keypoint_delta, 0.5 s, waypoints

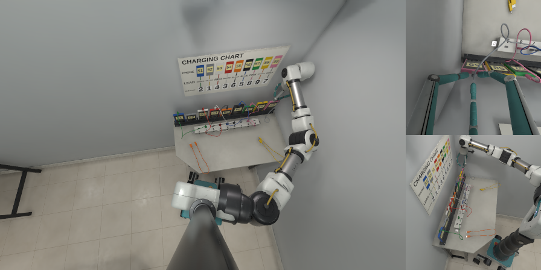R 505 892 620, -1 99 12, -97 -4 26, 25, tips 0 -19 199, 17 9 200, -16 10 199. Base. Camera 1079, -1 93 36, 100 1 0

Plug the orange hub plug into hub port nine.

R500432503505500499496500501t500499500i500500500m500500500 B500500500
